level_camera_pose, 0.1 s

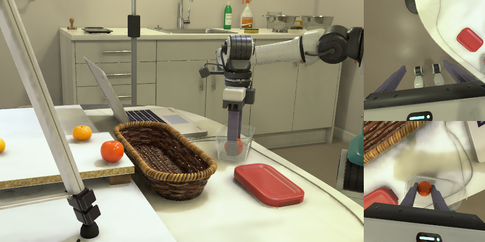R 145 369 1071, 0 100 0, 27 0 96, 44. L 503 137 793, 0 100 0, -92 0 39, 128. Camera 1135, 1 27 96, 100 -3 0
R536592518500600500527500596044 L626534448500600500408500539128

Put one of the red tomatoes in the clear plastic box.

R536592518500600500527501596054
